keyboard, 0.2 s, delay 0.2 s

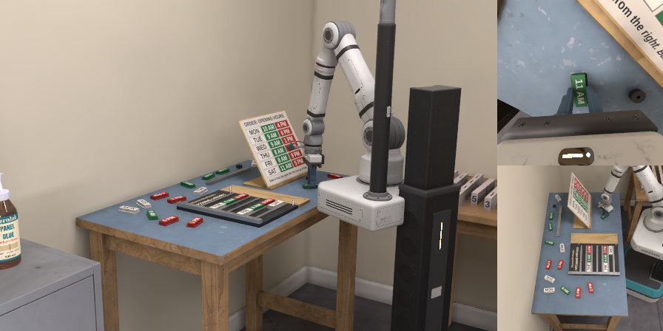R 249 647 2382, -1 100 0, -15 0 99, 24. Base. Camera 669, 0 24 97, 100 0 0

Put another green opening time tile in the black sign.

> r10 x24
